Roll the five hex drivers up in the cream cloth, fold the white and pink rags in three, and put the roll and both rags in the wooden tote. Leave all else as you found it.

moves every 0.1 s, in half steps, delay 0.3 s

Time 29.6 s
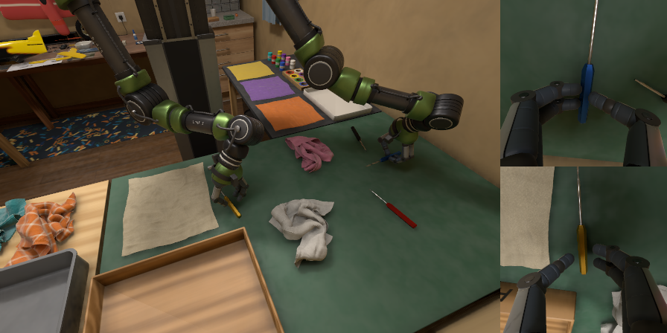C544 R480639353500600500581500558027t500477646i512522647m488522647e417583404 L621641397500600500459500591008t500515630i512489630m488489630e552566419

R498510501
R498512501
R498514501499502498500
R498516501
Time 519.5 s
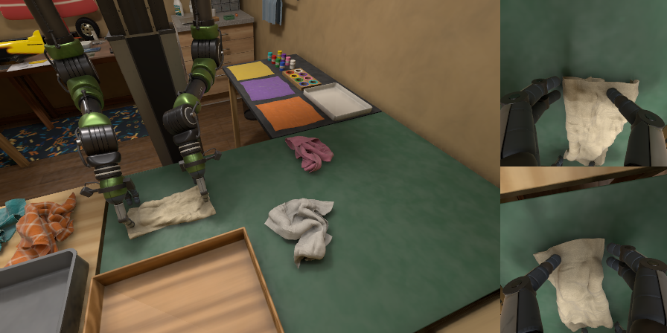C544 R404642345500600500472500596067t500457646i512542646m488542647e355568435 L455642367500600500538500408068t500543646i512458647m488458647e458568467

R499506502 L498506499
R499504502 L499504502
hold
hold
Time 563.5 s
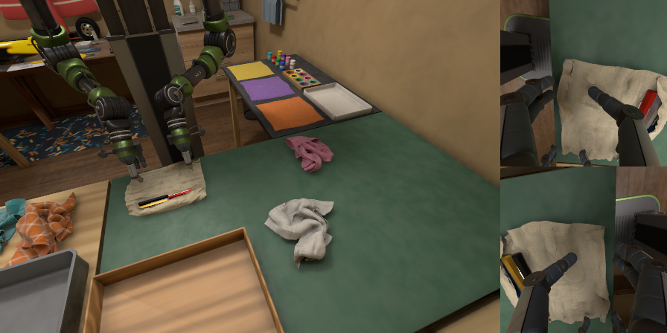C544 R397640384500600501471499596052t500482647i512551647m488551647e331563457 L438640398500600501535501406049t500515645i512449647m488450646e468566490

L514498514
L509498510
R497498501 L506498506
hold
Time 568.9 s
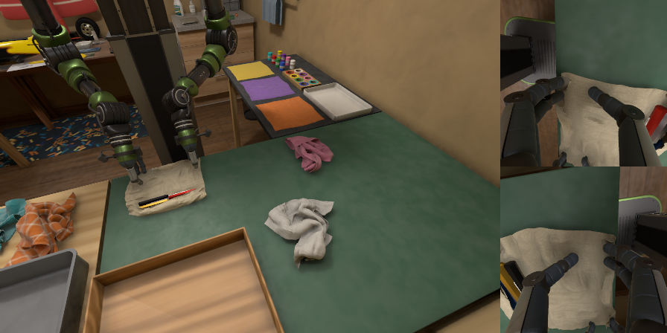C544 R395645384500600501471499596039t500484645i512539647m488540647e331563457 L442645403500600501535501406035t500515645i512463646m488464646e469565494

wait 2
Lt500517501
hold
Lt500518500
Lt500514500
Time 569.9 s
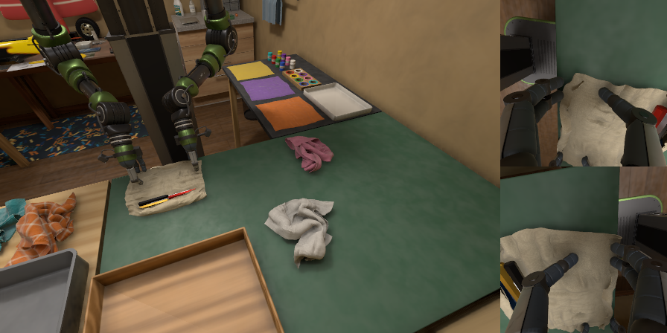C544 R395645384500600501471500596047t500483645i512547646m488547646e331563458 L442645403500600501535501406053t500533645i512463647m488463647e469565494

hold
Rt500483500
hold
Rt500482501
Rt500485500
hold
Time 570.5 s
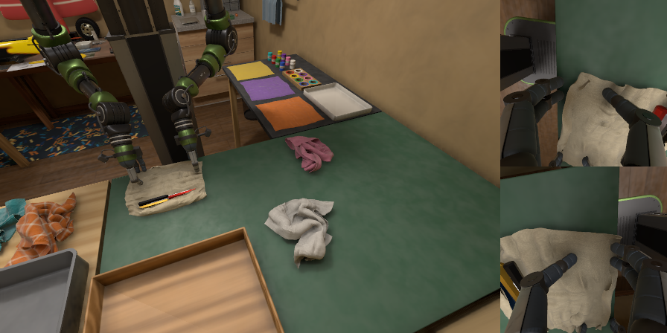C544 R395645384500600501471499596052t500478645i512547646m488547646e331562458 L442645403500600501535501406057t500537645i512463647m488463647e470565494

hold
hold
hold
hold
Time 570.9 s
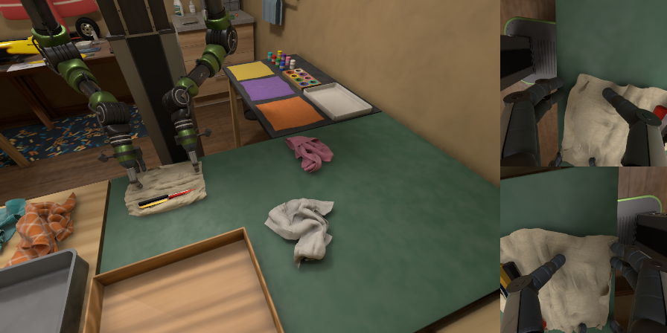C544 R395645384500600501471499596067t500463645i512547646m488547646e331562458 L442645403500600501535501406057t500537645i512463647m488463647e469565494

hold
R500500500504500501500 L500498500
R500500500508500503500 L500494500502500501500
R501498498511502504500 L501486498
R501498498514502507500 L501480498
R501498496515500505500 L500480500502498501500
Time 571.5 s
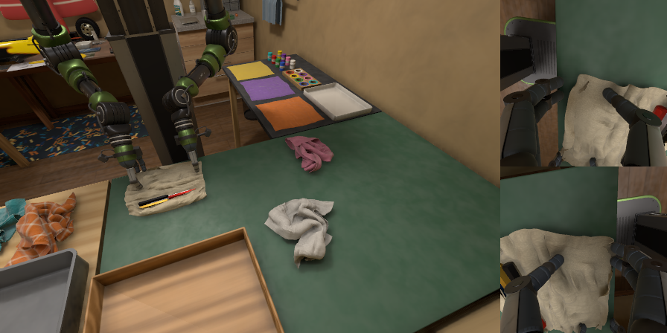C544 R395645384500600502471498596068t500462645i512547646m488547647e331563458 L442645403500600501535501406058t500538645i512463647m488463647e470565494

R502500494513500505500 L499484502
R501500492 L499490504502500501500
R500502489 L498494506502500501500
R500502487 L496498505502500501500
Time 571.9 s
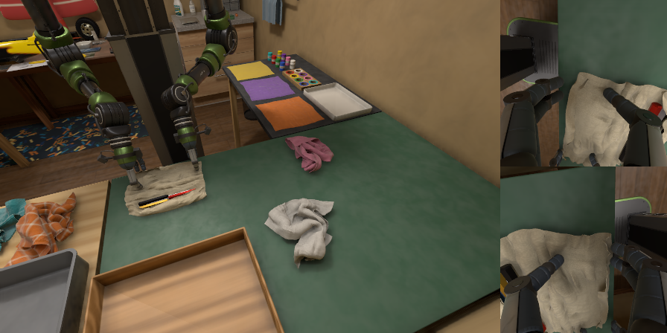C544 R395644384497600509472491595068t500462645i512547646m488547647e334564456 L442642403499600502535502406058t500538646i512463647m488463647e469565494

R501504485 L496498505502500501500
R501504485 L496498505502500501500
R500502487t500497501 L498498506502500501500
R500498489 L497498508502500501500
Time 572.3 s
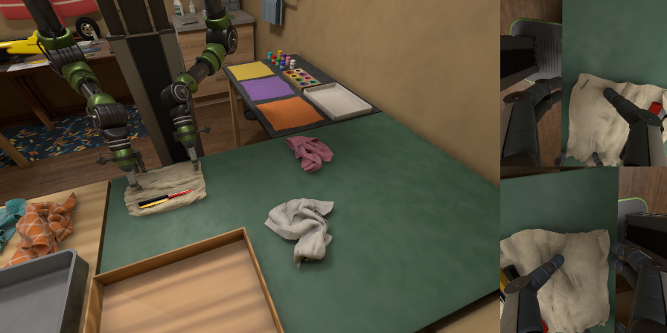C544 R395644382496599511472488595068t500462645i512547646m488547647e337564455 L441641403499600503535503407058t500538646i512463647m488463647e470565495

R499494491 L497500508502500501500
R500486494 L497500508502500501500
R501478498 L498500506502500501500
R500476500 L498498506502500501500
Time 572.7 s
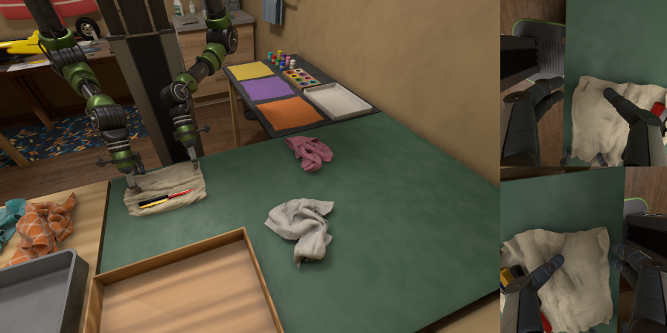C544 R396644380496599511472488595068t500462645i512547646m488547647e338565454 L441641404499600504535504407058t500538646i512463647m488463647e470564495

R499480502
L499498504
hold
hold
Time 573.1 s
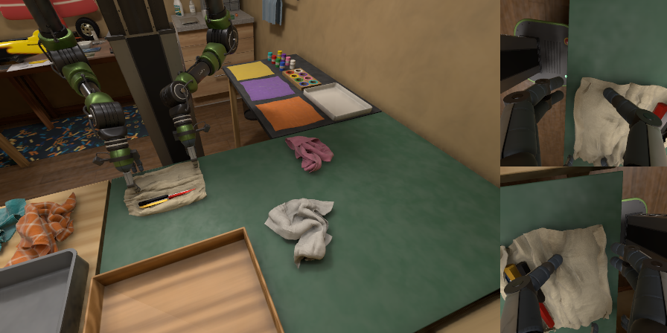C544 R396641379496599511472488595071t500460646i512547646m488547647e338565454 L441641405498600505535505407058t500538646i512463647m488463647e470564495

hold
R498500506t500508500i500491500m500491500 Lt500492500i500508500m500508500
R497500509t500512500i500488500m500488500 Lt500488500i500512500m500512500
R493500514498500499500t500512500i500488500m500488500 L499500502t500488500i500512500m500512500
R491500518496500499500t500512500i500488500m500488500 Lt500488500i500512500m500512500
R488502521t500513500i500488500m500488500 L499502502t500488500i500512500m500512500
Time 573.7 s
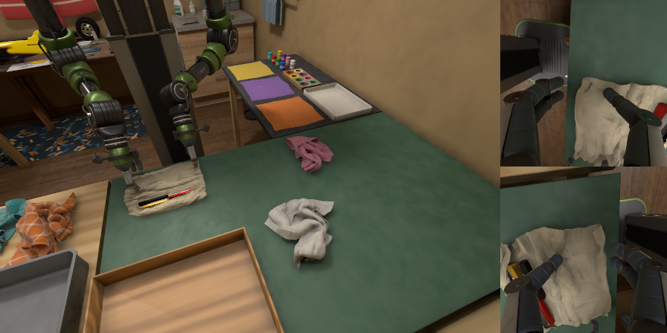C544 R396640379496599511472488595068t500461646i512546646m488546647e338565454 L441641405498600505535506407056t500537646i512464647m488464647e470564495

R488502523496500499500t500512500i500488500m500488500 Lt500497499i500502499m500502499
R488502523496500499500t500506500i500488500m500488500 Lt500489496i500509497m500509497
R490502524496500499500t500504500i500488500m500488500 Lt500497500i500503500m500503500
R490502524496500499500t500504499i500499500m500498500 Lt500489497i500508498m500509498
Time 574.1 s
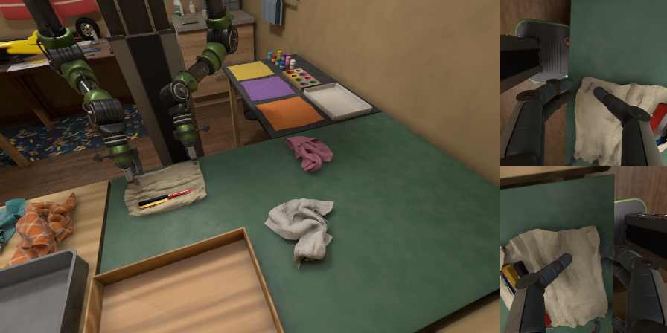C544 R394640382497599510472489595037t500476646i512531647m488531647e336564456 L440641406498600505535506407026t500522646i512479647m488479647e470564495

R490502524496500499500t500513495i500494497m500493497 Lt500484493i500513496m500513496
R488502523496500499500t500501500i500498500m500498500 L499502502t500501501i500499501m500499501
R488502521496500499500t500507497i500492498m500492498 Lt500497499i500504499m500504499
R491502520496500499500t500494502i500500501m500500501 Lt500510505i500495503m500495503
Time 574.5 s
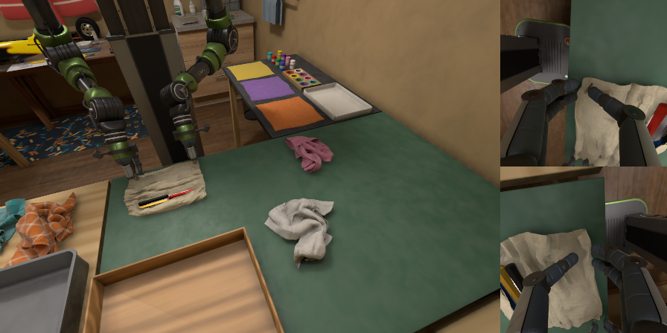C544 R393640385497600508472491596017t500484646i512519647m488519647e332562459 L440641406498600505535505407012t500514644i512485646m488485646e470564495

R493502514t500498500 Li500497502m500497502
R496504511t500504498i500496499m500496499
Rt500497501i500499501m500499501
R499504502t500501500i500498500m500498500
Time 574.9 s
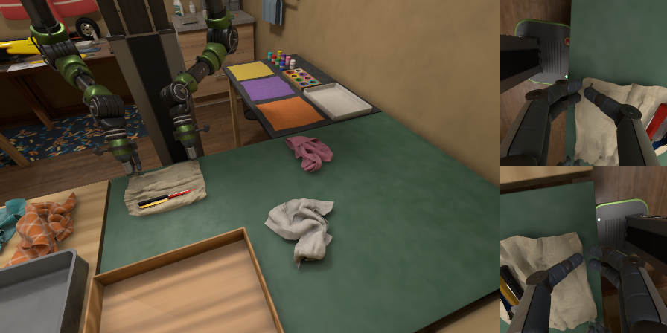C544 R391641389498600506472494596006t500490643i512514645m488514645e328561461 L440641406498600505535505407002t500509643i512490645m488490645e470564495

Rt500504499i500496499m500495499 L500502500
R500502500t500497502i500500501m500501501
R500502500t500495502
Ri500502501m500503501
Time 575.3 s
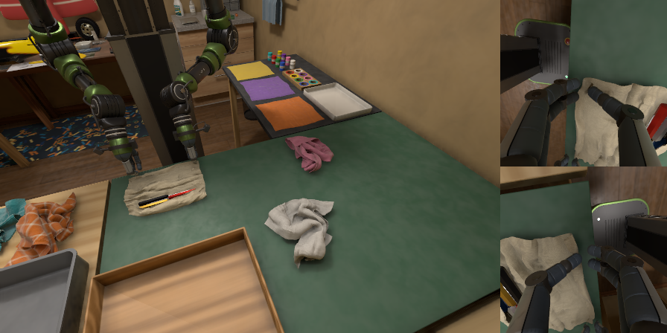C544 R390641390498600505472494596008t500488644i512514646m488513646e327560462 L440641406498600505535505407012t500515645i512486647m488486647e470564495

hold
hold
hold
R499500497 L499500502
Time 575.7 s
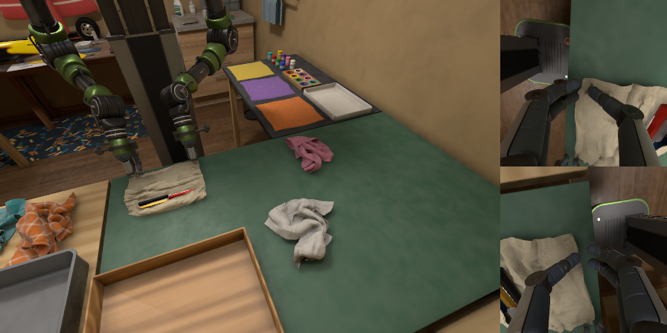C544 R390642390498600505472494596011t500486645i512514647m488514647e327560462 L440642406498600505535505407012t500515645i512486647m488486647e470564495

R498500495
R495502490 L497502501
R492502487498500499500
R491502484 L496502501
R491502484 L496502501
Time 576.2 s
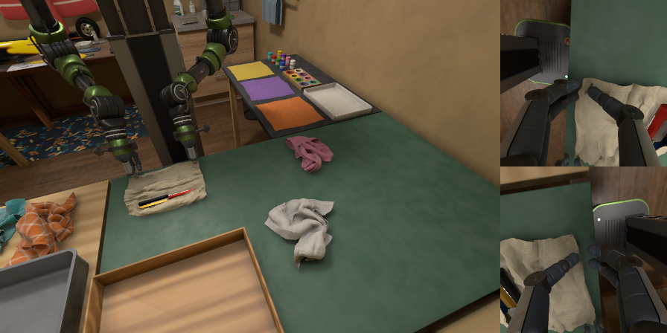C544 R390642389498600505472494596012t500485646i512514646m488514647e328560462 L440642406498600505535505407012t500515645i512486647m488486647e470564495

R492504487 L497504501
R495504490 L497506501
R496506492 L497508501
R499508497 L500508500
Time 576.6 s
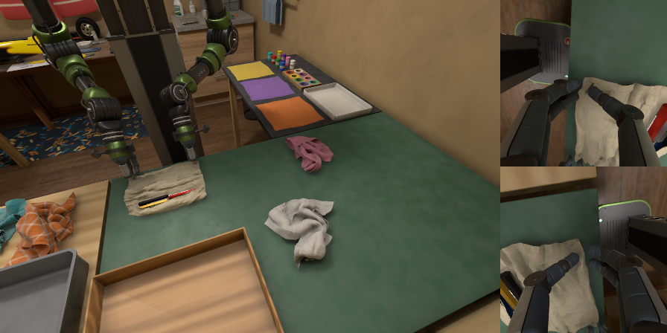C544 R389642387498600505472495596012t500485646i512514646m488514647e329561463 L440642406498600505535505407012t500515645i512486647m488486647e470564495

R498510499 L500510500
R499510502 L500510500
R500508500 L499508502
R500506500 L499506502
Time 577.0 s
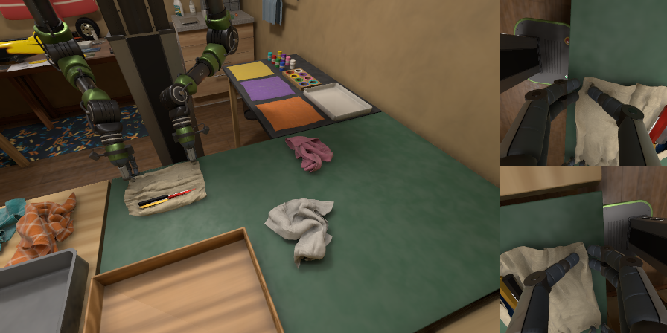C544 R388643386498600505472495596012t500485646i512514646m488514647e331561463 L440643406498600505535506407012t500515645i512486647m488486647e470565494

hold
hold
Rt500504500i500496500m500496500 Lt500496500i500504500m500504500
Ri500495500m500495500 Li500505500m500505500
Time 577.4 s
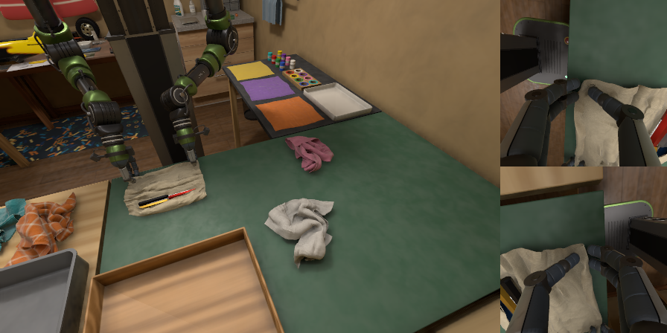C544 R388645385498600504472495596011t500486645i512514646m488514647e331561463 L439645406498600505535505407012t500515645i512486647m488486647e470565494

Rt500504500m500495500 Lt500496500i500505500m500505500
Rt500504500i500495500m500495500 Lt500496500i500505500m500506500
Rt500504500i500495500m500495500 Lt500496500i500505500m500506500
Rt500504500i500495500m500495500 Lt500496500i500505500m500506500
Rt500504500i500495500m500494500 Lt500495500i500506500m500506500
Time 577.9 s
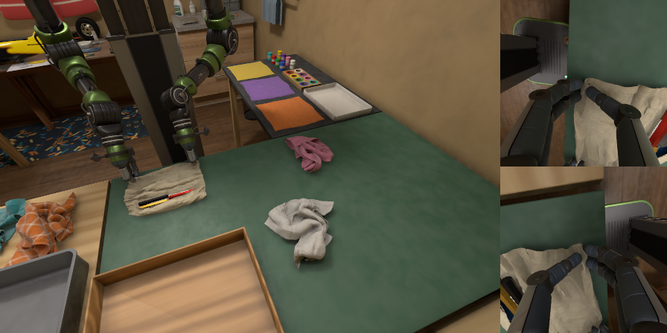C544 R388645385498600504472495596003t500489645i512510647m488510647e331561463 L439645406498600505535505407004t500511645i512491647m488491647e470565494

Rt500505500i500495500m500494499 Lt500495500i500506499m500505499
Rt500505500i500495500m500494499 Lt500499500i500503499m500502499
Rt500503499i500497499m500495498 Lt500495498i500505498m500505498
Rt500507497i500494497m500491497 Lt500491496i500508497m500508497
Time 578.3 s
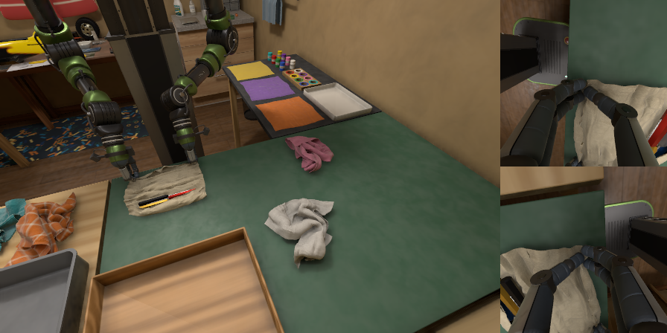C544 R388645385499600504472495596000t500493646i512505647m488506648e331561463 L439645406498600505535505407000t500509646i512495648m488496648e470565494

Rt500510495i500492496m500489495 Li500509496m500509496
Lt500491496
hold
Rm500490496 L502502501m500507497
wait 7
Rt500516492i500489494m500485493 Lt500485493i500513494m500512495
Rt500524486i500482490m500478488 Lt500477486i500520489m500518490
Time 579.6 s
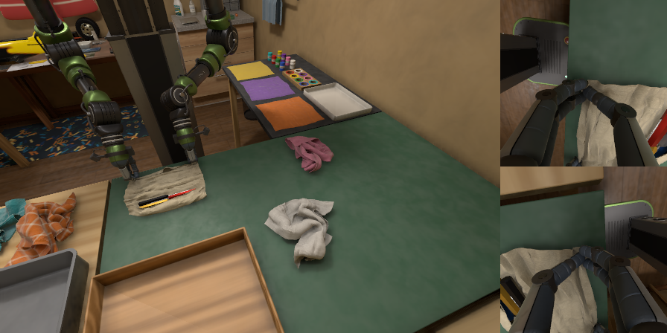C544 R388645385499600505472495596000t500493646i512502647m488505648e331561463 L439645406498600505535505407000t500508646i512496647m488498647e470565494

Rt500527483i500479488m500475486 Lt500473483i500523487m500521488
hold
hold
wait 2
R500498500 L502496501
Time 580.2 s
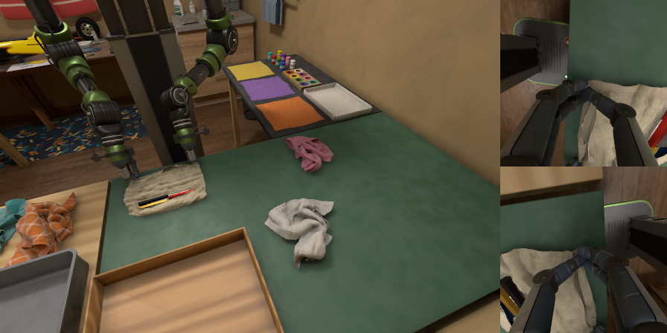C544 R388645386499600505472495596000t500497644i512499645m488504648e331561463 L439645406498600505535505407000t500505644i512497647m488501646e470565494

R500492500497500501500 L503490499498498499500
R498482499496498501500 L503482497496498499500
R499474497494498498500 L503474497494496498500t500476485
R496470499494500498500 L505470498494496498500
R497468497494500498500 L505468498494496498500
R498468495 L506468494496496499500
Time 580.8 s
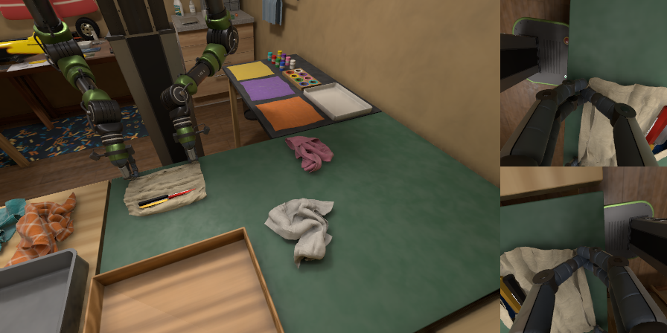C544 R388643385498600503471496596000t500497644i512499645m488504648e331561463 L440643405499600504536504407000t500505644i512497647m488502645e470565495

R501466492496500499500 L507468492496496499500
R502468488 L509468486
R503466484498502499500 L510468484498496499500
R504466482 L510466482
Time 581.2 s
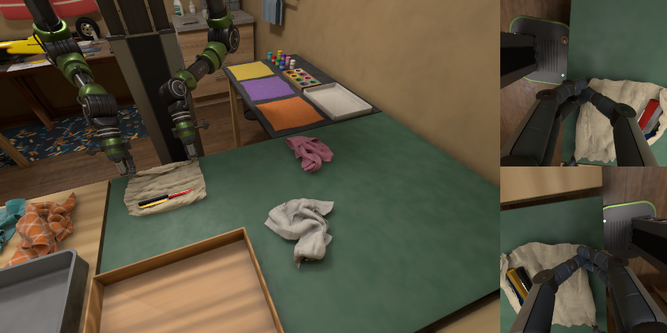C544 R388638385500600501471499596000t500497644i512499645m488504648e329560465 L441638405499600501538501408000t500505644i512497647m488502645e471564496

R504466482 L510466482500496500500
R504466482 L510464482
R505466480499502502500 L510466482
R505470485 L510470484501498498500
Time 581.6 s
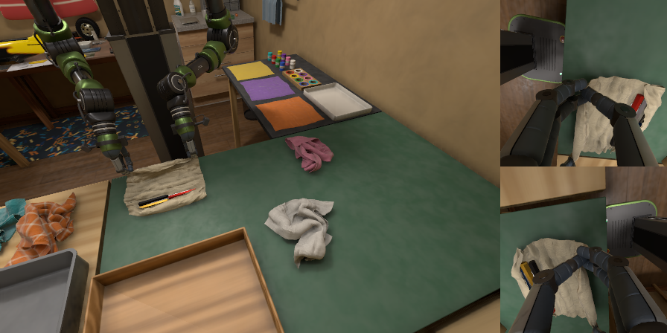C544 R388632382500600500472500596000t500497644i512499645m488504648e330560465 L442632402500600500540500408000t500505644i512497647m488502645e470564496

R504476489 L508478488
R500486494 L506486494501498498500
hold
R498498499 L502498501
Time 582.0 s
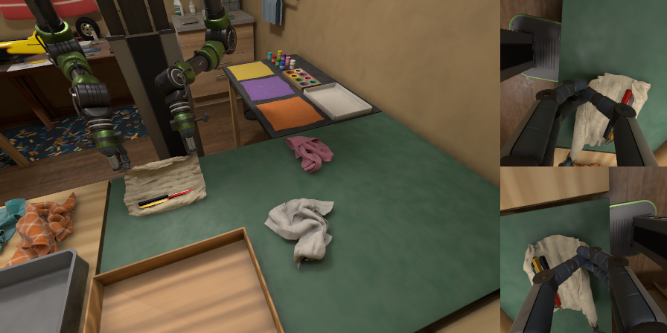C544 R389627379500600499473500596000t500497644i512499645m488504648e332561464 L444627399499600500541500409000t500505644i512497647m488502645e469565495

hold
hold
R497494503500502500500 L501494504
R495486507 L500486506
R493472513500504500500 L498474512
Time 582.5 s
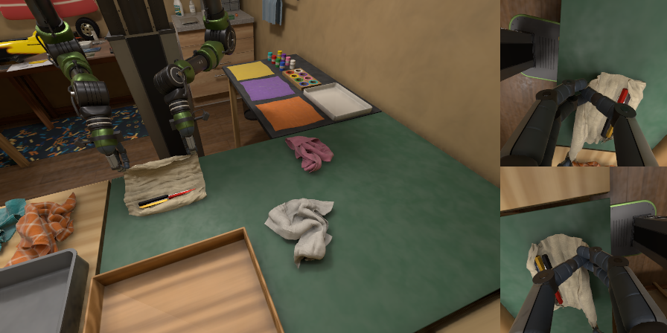C544 R390626379500600499473500596000t500497644i512499645m488504648e332561463 L444626398500600500542500409000t500505644i512497647m488502645e468565494

R494464517500504500500 L497464514
R495460513500504500500 L501460509
R499460502500504500500 L503460499
R503460486 L508462484
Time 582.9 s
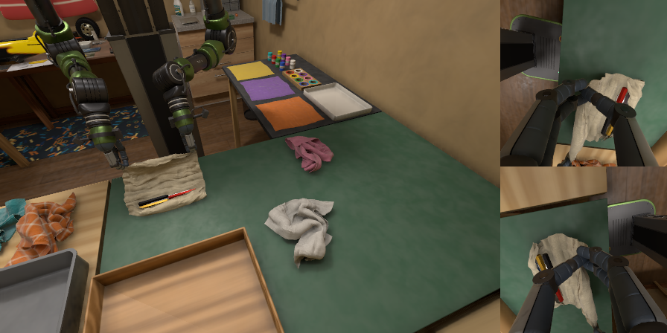C544 R389623380500600499474500597000t500497644i512499645m488504648e331561464 L444623399500600500542500409000t500505644i512497647m488502646e468565494

R508464471 L512464470
R511466462 L515466463
R513470458 L517470457
R514470454 L518472453
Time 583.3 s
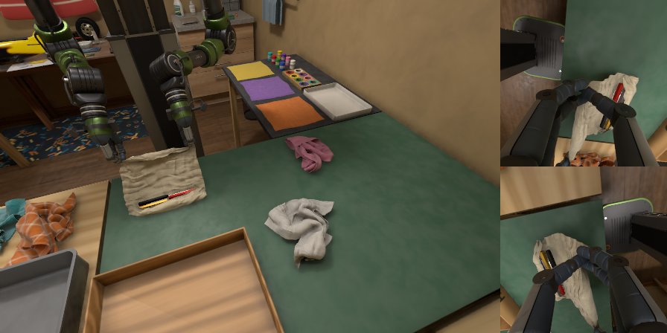C544 R389617380500600500476501597000t500497644i512499645m488504648e331560464 L444617398500600500542500409000t500505644i512497647m488502645e468565494

R515472452 L519474452
R515476450 L519476452
R516480448 L519478452
R514482448 L519482452
